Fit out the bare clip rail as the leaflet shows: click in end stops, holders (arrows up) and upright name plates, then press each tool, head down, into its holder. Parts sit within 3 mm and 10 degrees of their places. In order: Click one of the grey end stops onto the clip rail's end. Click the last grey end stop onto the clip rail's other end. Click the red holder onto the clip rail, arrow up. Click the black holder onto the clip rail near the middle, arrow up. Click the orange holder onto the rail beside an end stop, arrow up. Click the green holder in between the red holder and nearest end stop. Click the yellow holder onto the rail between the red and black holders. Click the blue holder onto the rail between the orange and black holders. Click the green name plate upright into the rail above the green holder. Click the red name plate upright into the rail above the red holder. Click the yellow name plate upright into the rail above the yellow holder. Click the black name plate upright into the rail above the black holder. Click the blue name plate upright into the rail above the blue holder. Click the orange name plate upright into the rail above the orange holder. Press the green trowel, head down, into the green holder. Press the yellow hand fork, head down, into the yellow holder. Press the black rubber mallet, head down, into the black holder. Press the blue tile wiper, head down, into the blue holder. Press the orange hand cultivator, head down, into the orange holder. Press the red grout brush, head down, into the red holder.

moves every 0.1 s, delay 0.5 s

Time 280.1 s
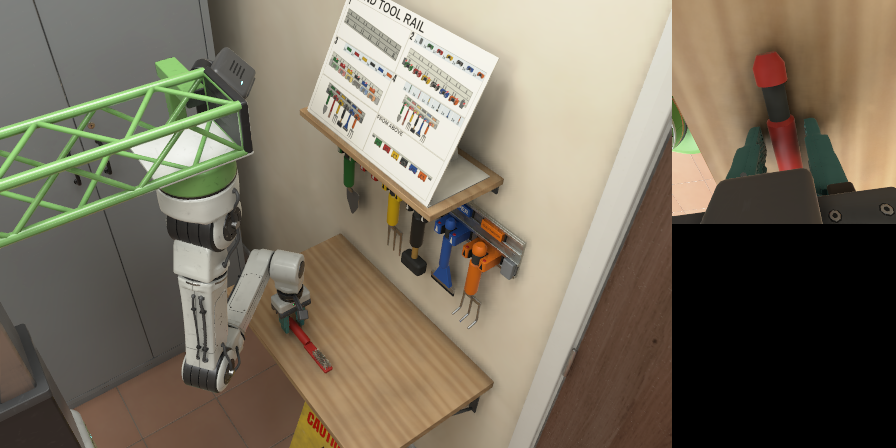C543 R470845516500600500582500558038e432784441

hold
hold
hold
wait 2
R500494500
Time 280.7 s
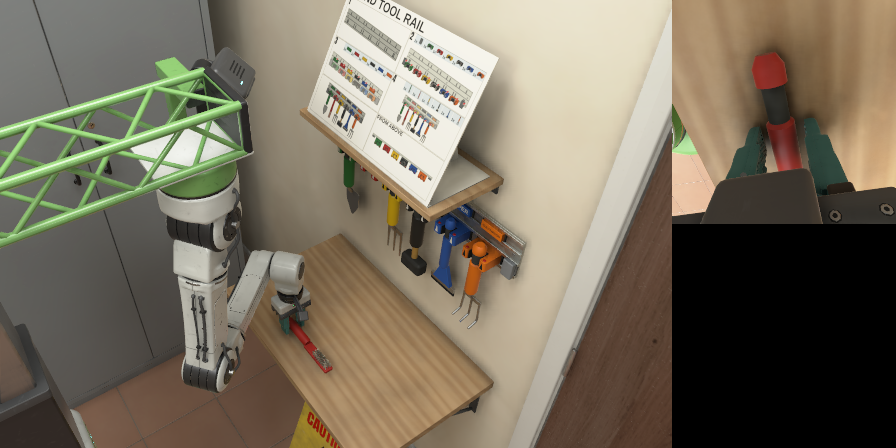C543 R470845516500600500582500558038e432784441

R500484500
R501469501500501499500
R504454505501502498500
R508448509504507495500
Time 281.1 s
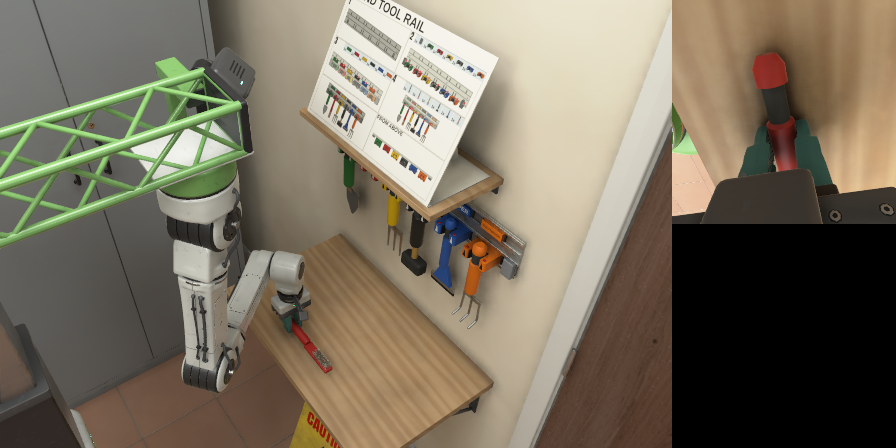C543 R470845516500600500582500558023e432784441

R512451513509514490500
R514456515513519486500
R515459517515520485500
R516461517517520486500
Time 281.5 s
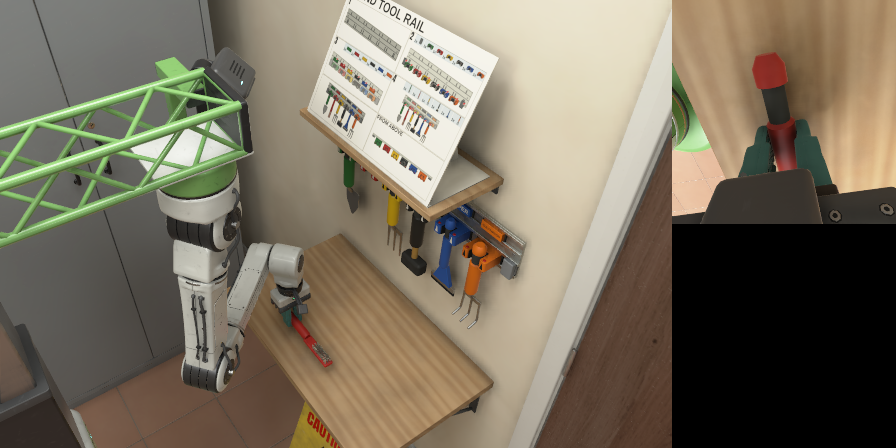C543 R471836516501600500582499557023e432784441

R516463518518520487500
R516464518519519488500
R517465518520518489500
R517466518522517490500
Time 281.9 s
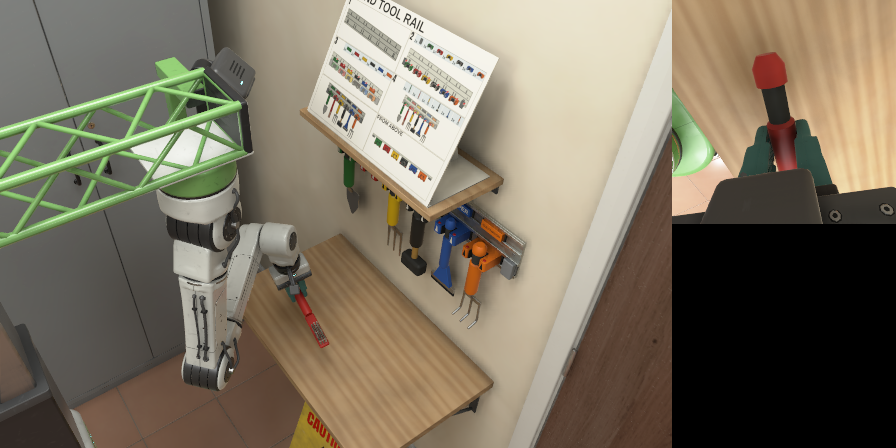C543 R476816522518598512590479537023e431784442

R517466518523516490500
R517466518523515491500
R518467519524514492500
R519467519525513492500
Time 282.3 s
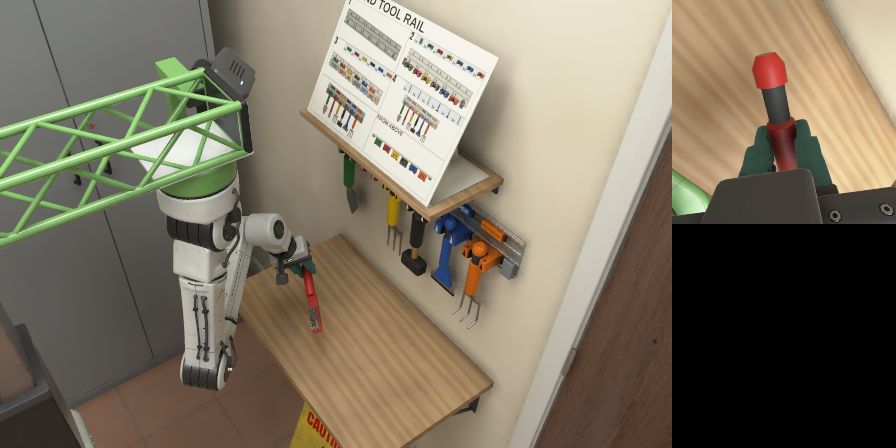C543 R483801529541587528590457502023e430783441

R519467519526512493500
R519467520527511493500
R520467521527509494500
R521468521528507494500
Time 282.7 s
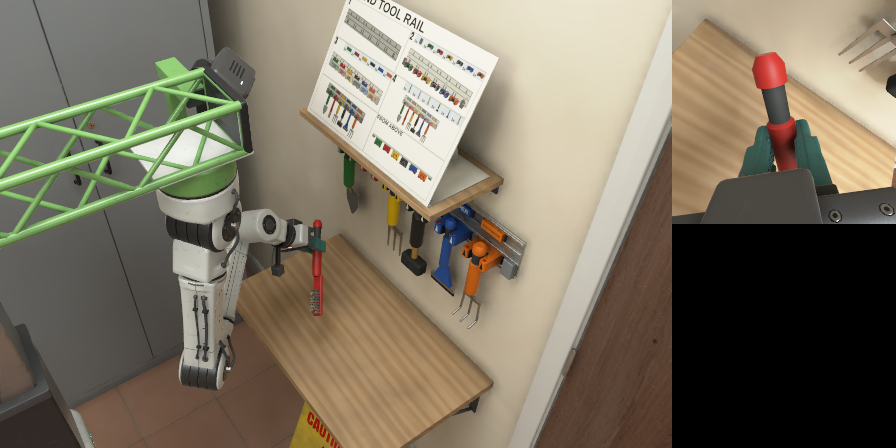C543 R491785538562565543578451462023e429783442

R523469522528506494500
R525470524528505495500
R528472525529503495500
R527480523524502496500
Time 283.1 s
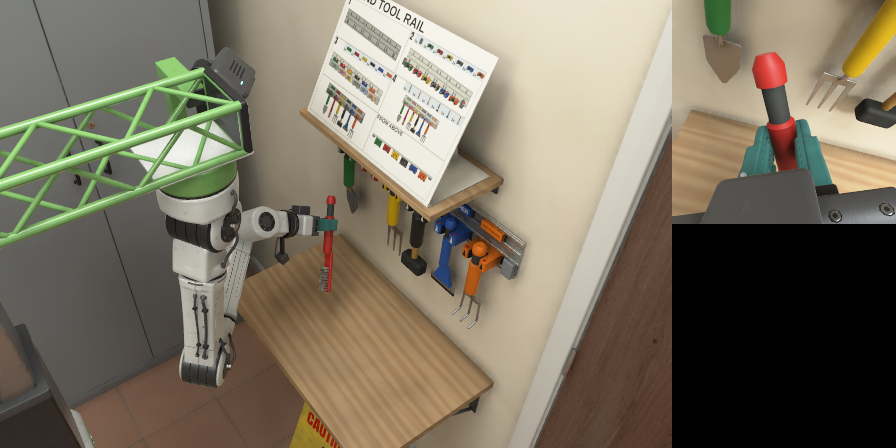C543 R498773545574543551567461436023e429784444

R523490518515501498500
R515496511507500499500
R507499504
hold
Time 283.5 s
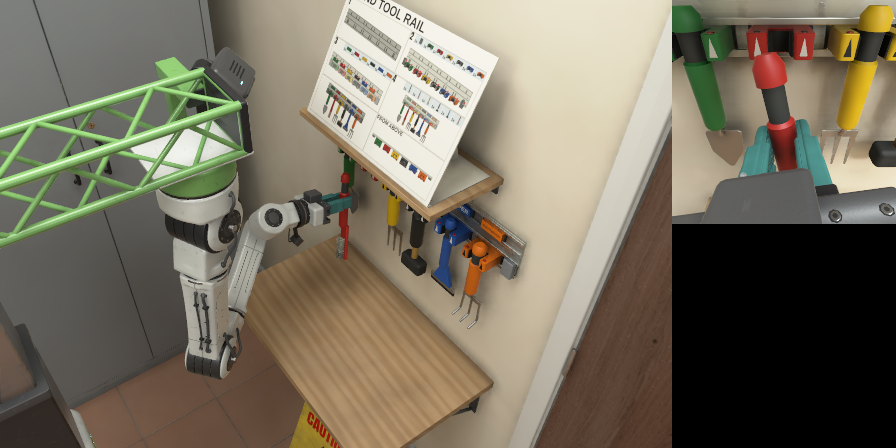C543 R510759556582510557558489419023e433785452

hold
R506498504
R513498509501500500500
R516498511
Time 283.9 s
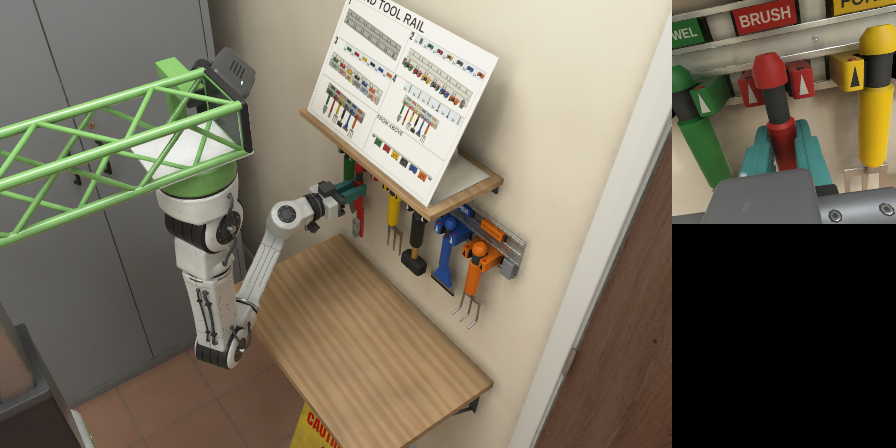C543 R517756561582500557557500418023e436786457

R515499511
R512500509
R509500506
R507500504
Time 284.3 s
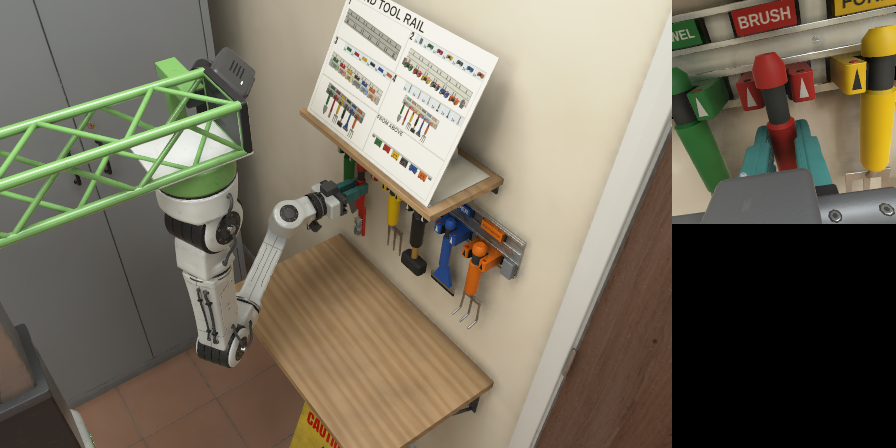C543 R520756563582500557557500418023e438786460

R506499504
hold
hold
R503499502
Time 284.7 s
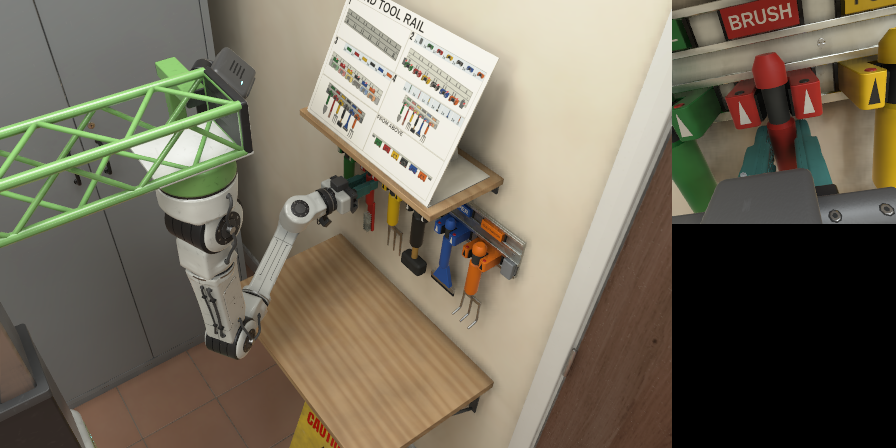C543 R525756566582500557557500418023e440786464

R501499501
R501500500
hold
hold
hold
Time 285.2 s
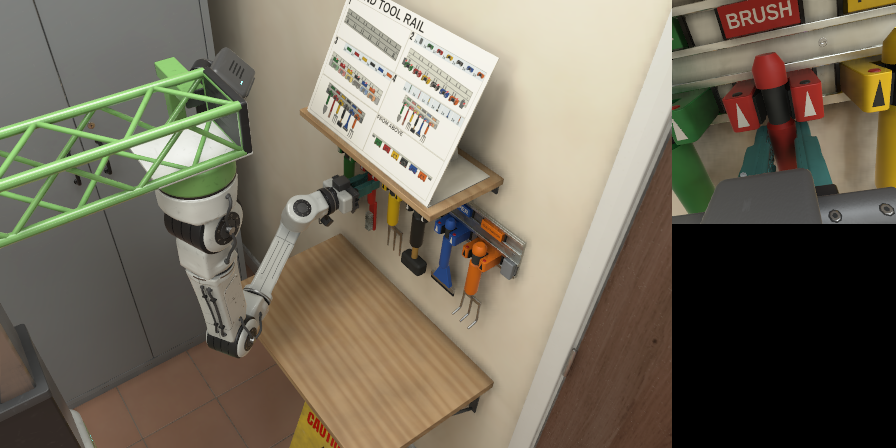C543 R525756567582500557557500418023e441786465

R500500500
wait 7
R500500500500500500540
R500500500500500500540
R500500500500500500540
R500499500500500500540
R500499500500500500540
R499499500500500500540
R499500500500500500540
R500500500500500500532
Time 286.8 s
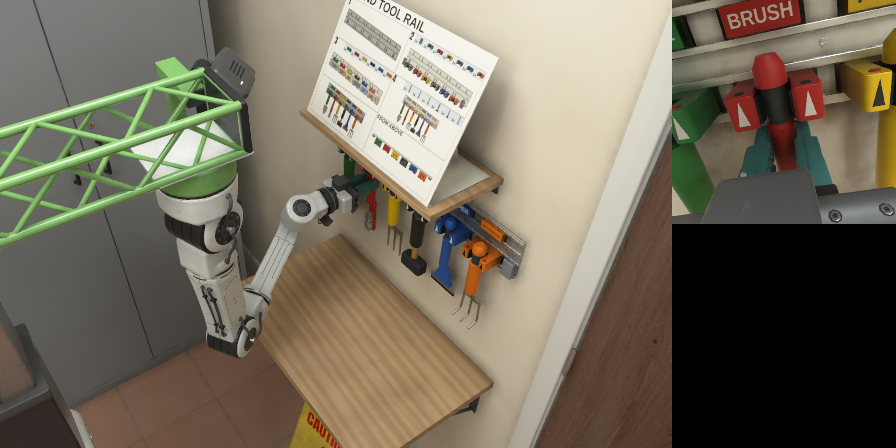C543 R525756567582500557557500418026e441786465

hold
hold
hold
hold
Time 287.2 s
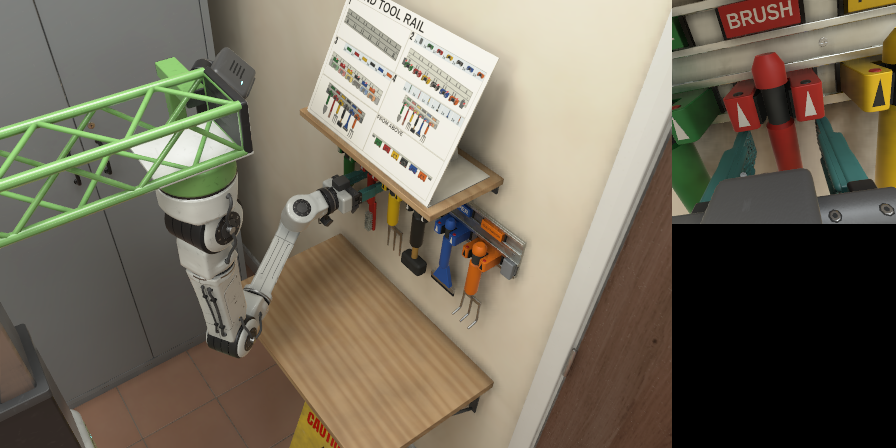C543 R525756567582500557557500418062e441786465

R498499498
R491499493
R482500487
R472500479
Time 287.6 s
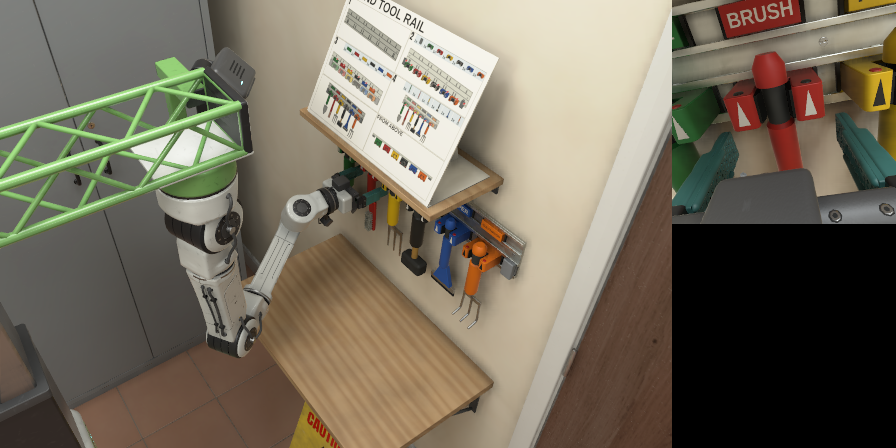C543 R525756567582500557557500418094e441786465

R465500474
R462500472
R462500471
R461499471
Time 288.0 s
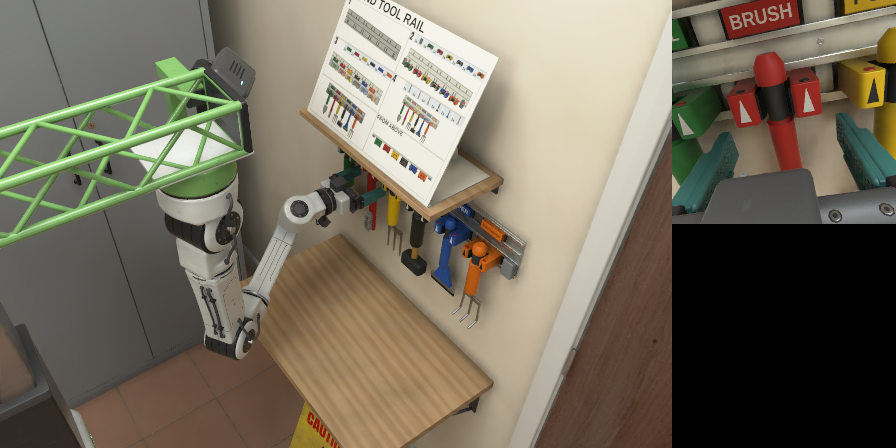C543 R521756564582500557557500418094e439786462

R463499473
R472500480
R482500487
R491500494
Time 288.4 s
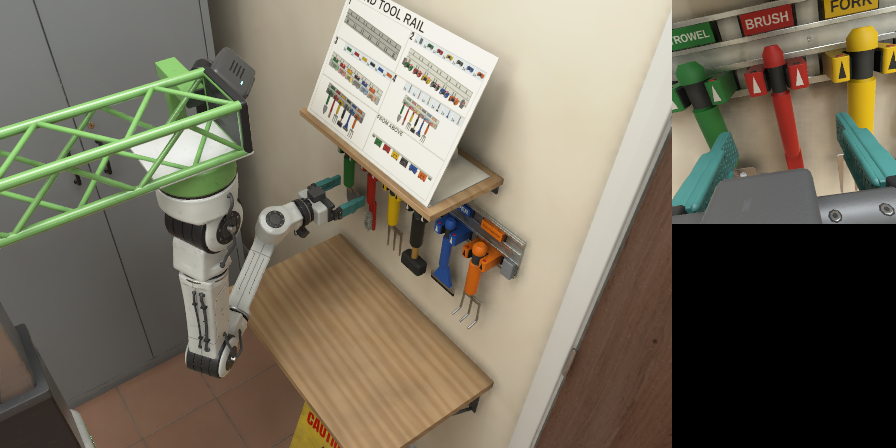C543 R508756555582500557557500418094e432785451

hold
hold
hold
hold
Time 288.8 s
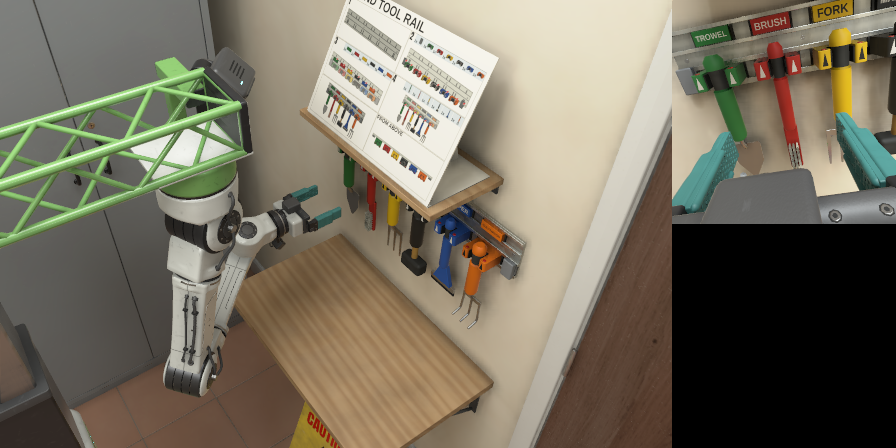C543 R494756545582500557557500418094e423781437

hold
hold
hold
hold
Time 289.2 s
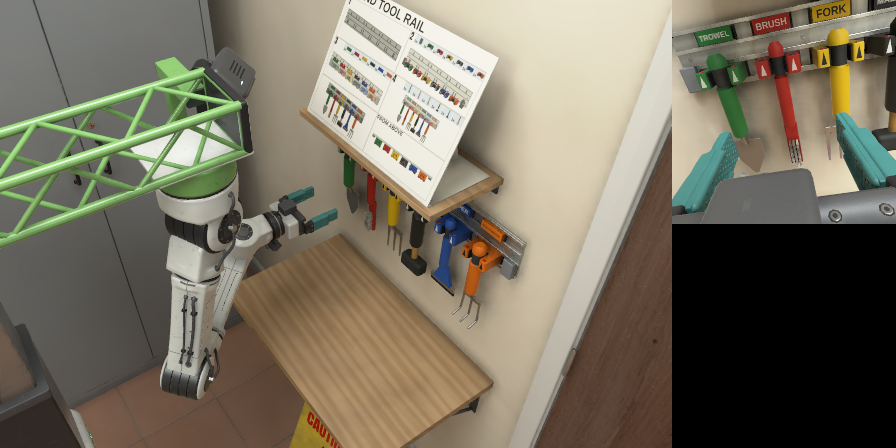C543 R493756544582500557557500418094e422781435

hold
hold
hold
hold
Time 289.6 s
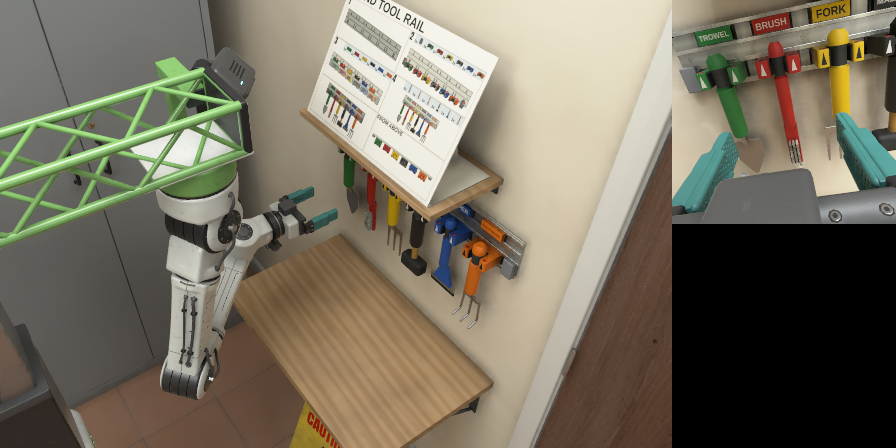C543 R493756544582500557557500418094e422781435

hold
hold
hold
hold
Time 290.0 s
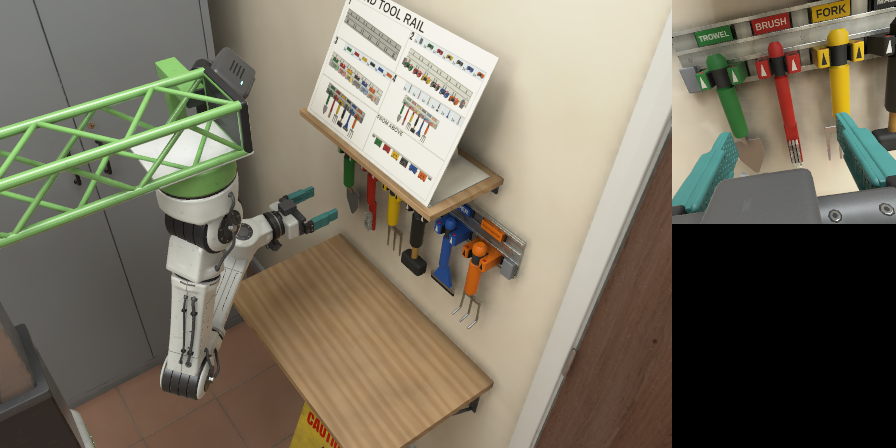C543 R493756544582500557557500418094e422781435

done
